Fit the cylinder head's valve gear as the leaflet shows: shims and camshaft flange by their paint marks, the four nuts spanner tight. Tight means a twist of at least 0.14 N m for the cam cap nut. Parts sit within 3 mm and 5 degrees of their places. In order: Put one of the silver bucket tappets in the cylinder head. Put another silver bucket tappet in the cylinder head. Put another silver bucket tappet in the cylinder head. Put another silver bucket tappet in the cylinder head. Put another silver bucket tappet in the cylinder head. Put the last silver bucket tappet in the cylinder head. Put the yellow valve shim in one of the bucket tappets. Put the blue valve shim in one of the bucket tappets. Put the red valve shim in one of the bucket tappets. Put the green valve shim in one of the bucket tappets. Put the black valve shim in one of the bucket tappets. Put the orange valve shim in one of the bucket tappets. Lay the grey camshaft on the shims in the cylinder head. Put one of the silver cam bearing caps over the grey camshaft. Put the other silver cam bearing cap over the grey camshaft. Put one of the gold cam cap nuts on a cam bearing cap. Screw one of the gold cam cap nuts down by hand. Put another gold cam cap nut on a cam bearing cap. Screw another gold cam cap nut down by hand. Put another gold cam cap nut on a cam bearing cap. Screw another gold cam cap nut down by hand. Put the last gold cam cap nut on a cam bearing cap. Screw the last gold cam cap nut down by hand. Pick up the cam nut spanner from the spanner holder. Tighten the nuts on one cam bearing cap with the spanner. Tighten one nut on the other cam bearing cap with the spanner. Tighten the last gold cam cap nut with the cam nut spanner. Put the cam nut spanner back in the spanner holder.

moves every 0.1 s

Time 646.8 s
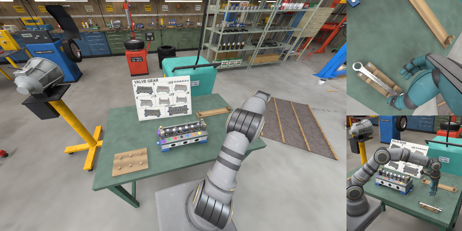C544 R607637362517585450489552585045t513510604i520568605m505568605e554568307

done
